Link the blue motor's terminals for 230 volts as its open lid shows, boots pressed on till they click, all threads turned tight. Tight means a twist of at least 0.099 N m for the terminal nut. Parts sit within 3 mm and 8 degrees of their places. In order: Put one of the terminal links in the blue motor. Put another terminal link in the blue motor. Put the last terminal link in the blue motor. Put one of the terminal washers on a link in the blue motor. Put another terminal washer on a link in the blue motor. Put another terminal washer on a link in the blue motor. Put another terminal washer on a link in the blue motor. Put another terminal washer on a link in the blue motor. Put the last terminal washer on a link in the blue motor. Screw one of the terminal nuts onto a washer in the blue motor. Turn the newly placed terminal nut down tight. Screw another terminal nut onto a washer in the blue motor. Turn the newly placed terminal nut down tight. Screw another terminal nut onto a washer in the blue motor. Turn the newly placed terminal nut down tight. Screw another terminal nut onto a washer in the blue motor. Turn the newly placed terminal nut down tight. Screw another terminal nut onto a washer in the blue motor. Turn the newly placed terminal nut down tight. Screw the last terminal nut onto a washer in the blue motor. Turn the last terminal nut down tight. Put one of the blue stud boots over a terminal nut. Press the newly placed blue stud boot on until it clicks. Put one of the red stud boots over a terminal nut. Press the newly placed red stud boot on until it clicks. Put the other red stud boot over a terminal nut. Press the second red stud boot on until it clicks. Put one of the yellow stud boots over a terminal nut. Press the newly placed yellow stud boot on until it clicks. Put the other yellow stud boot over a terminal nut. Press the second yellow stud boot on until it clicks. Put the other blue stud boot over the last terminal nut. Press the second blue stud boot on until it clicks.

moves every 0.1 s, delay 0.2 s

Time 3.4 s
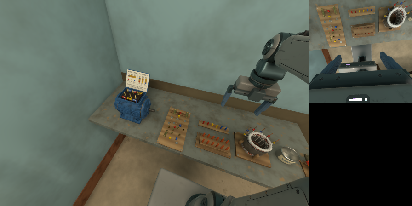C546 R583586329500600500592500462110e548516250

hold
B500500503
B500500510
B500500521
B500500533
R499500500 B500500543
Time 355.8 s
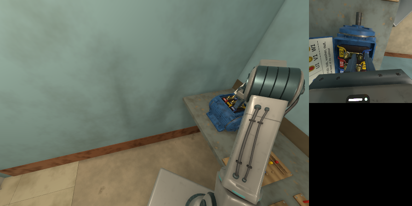C546 R627633376501600500429501430022e576544311

R500499500500436500500
R500500500500437500500
R499500500500437500500
R500500500499437501500
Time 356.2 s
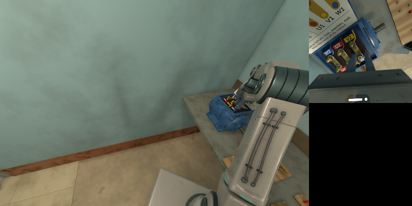C546 R627633376501600500511500401022e581543307

R500500500499437500500
R500501500499437500500
R500500500500437500500
R500499500500437501500e517502490
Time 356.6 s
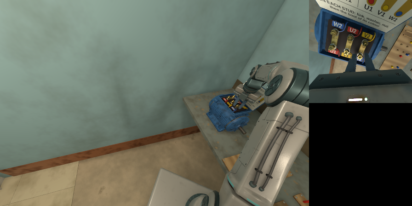C546 R627633376501600500578499437022e586543304

R500500500500437500500
R500500500499437500500
R499500500499437500500
R500500500500437500500
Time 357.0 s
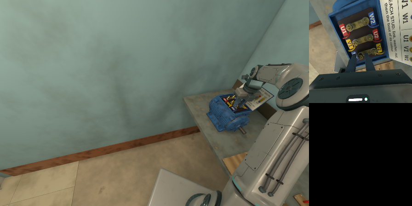C546 R627633376501600500598499522022e592544300

R500500500500437500500
R500500500500437500500
R500500500499436500500
R500500500499436500500
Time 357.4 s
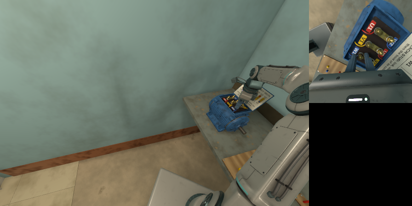C546 R627633376501600500544499590022e598546297

R500500500500437501500
R500499500500437501500e518510491
R500500500500437500500
R500500500500450500478
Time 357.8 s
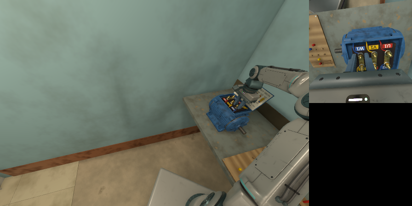C546 R627633375501600500457500590022e605549294

R500500500500474500500
hold
hold
R500500500500514500500
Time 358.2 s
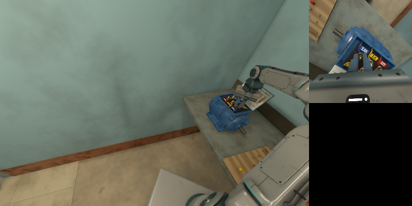C546 R627633376501600500415501553013e608551293

R500500500500538500500
R500500500500556500500
R500500500500562500500
R500500500500563500500
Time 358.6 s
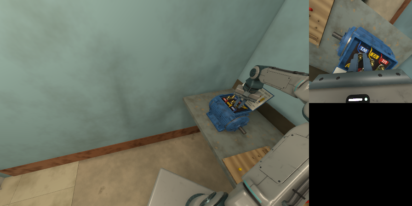C546 R627633376501600500437500578012e605549294

R500500499500563499500
R500500499500563499500
R501500499500563500500
R500500499500563500500
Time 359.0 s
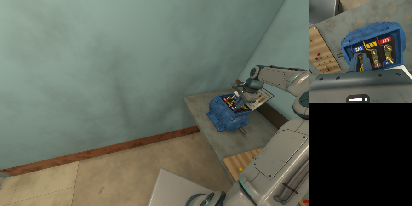C546 R627633376501600500521500598012e598546297

R500500499500564500500e488496506
R500501499500564500500
R500501499500563500500
R500501498500563500500
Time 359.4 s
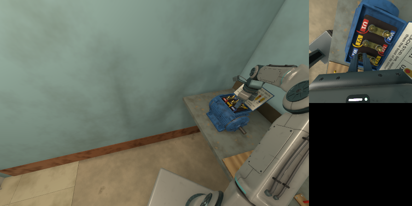C546 R627633376501600501590499544012e593544300

R500501498500563500500
R500501498500563500500
R500501498499563500500
R500501498499563500500
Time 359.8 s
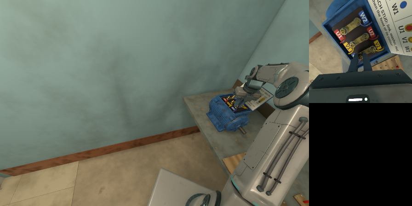C546 R627633376501600501590499457012e587543303

R500501498500563500500
R500501499500563500500
R500501499500564500500
R500501499500564500500
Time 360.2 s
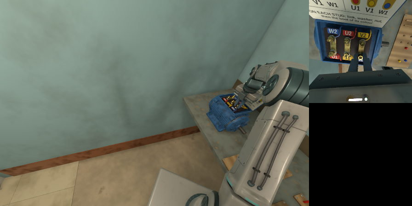C546 R627633376501600500512500401012e581543307

R500501499500563500500
R500501499500563500500
R500501499500563499500
R500501499500563499500e489502507
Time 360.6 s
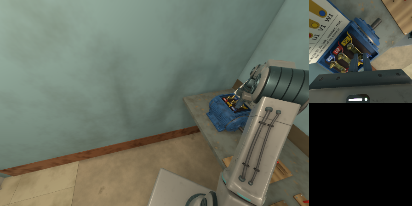C546 R627633376501600500438500421012e576544311

R500501499500563499500
R500501499501563500500
R501501499501563500500
R501501499500550499500
